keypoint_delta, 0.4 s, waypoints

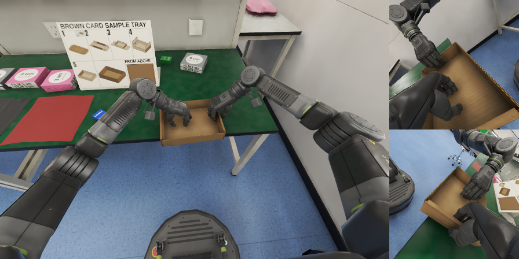R 116 504 417, 3 100 1, -99 3 -16, 4, tips 15 40 122, 20 59 125, 5 59 125, -13 60 120, -28 58 109. L -60 512 390, 1 100 0, -99 1 -15, 30, tips 15 -25 124, 21 -70 125, 4 -70 125, -12 -70 121, -28 -72 109. Base. Head -6 46. Camera 529, 1 82 58, 100 -2 0

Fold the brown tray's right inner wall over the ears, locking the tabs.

R493505499511498501520500502t503523488i500486495m500493497r500498499l501498499 L498515499507500499499499498t498499500i501501500m500500501r500500500l500500500 B500500500 E499500
